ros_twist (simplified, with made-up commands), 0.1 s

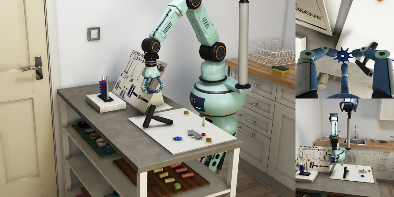R 460 104 1002, -1 1 -100, 15 99 1, 40, tips 0 -29 132, 24 14 132, -24 13 132. Base. Camera 1498 1942 1717, -46 -82 -33, -88 48 1

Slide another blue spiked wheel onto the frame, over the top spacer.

twist: {linear: {x: 0.096, y: -0.212, z: 0.059}, angular: {x: -0.02, y: -0.01, z: -0.14}}
gripper: {position: 0.026}
thumb: {thumb_x: 0.000, thumb_y: 0.000, thumb_z: 0.000}
index: {index_x: 0.000, index_y: 0.000, index_z: 0.000}
middle: {middle_x: 0.000, middle_y: 0.000, middle_z: 0.000}
cmd_vel: {linear: {x: 0.000, y: 0.000}, angular: {z: 0.00}}
